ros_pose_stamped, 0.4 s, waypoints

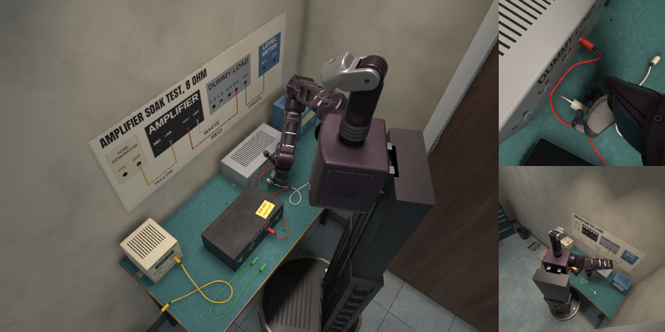R 260 -268 38, 47 35 -81, -42 -71 -56, 3, tips 15 28 90, 15 49 91, 5 38 52, -9 35 47, -18 35 42. Base. Camera 179 592 1234, 12 -61 -78, -98 -18 -2
pose: {position: {x: 0.2600, y: -0.2680, z: 0.0383}, orientation: {x: -0.907, y: 0.284, z: -0.181, w: 0.252}}
gripper: {position: 0.0031}
thumb: {thumb_x: 0.0152, thumb_y: 0.0279, thumb_z: 0.0897}
index: {index_x: 0.0153, index_y: 0.0488, index_z: 0.0913}
middle: {middle_x: 0.0051, middle_y: 0.0382, middle_z: 0.0525}
ring: {ring_x: -0.0088, ring_y: 0.0351, ring_z: 0.0472}
little: {little_x: -0.0183, little_y: 0.0353, little_z: 0.0425}
base: {forward: 0.0000, left: 0.0000, turn_left: 0.000}

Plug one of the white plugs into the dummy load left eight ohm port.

pose: {position: {x: 0.2751, y: -0.2764, z: 0.0379}, orientation: {x: -0.908, y: 0.284, z: -0.177, w: 0.251}}
gripper: {position: 0.0000}
thumb: {thumb_x: 0.0166, thumb_y: 0.0429, thumb_z: 0.0813}
index: {index_x: 0.0183, index_y: 0.0342, index_z: 0.0818}
middle: {middle_x: 0.0051, middle_y: 0.0382, middle_z: 0.0524}
ring: {ring_x: -0.0089, ring_y: 0.0353, ring_z: 0.0472}
little: {little_x: -0.0179, little_y: 0.0349, little_z: 0.0427}
base: {forward: 0.0001, left: 0.0000, turn_left: 0.000}
